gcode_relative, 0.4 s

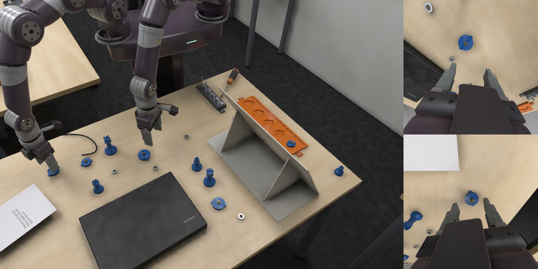R 290 -535 57, 0 1 -100, -81 -59 0, 58. L 349 -160 114, 0 2 -100, -75 66 2, 66. Base. Camera 1097 -284 942, -62 26 -75, 38 92 0

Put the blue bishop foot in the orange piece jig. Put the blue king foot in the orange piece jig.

T2 G91 G1 X-10.3 Y-39.8 Z-45.8 A0.0 B0.0 C-3.9 S66.2
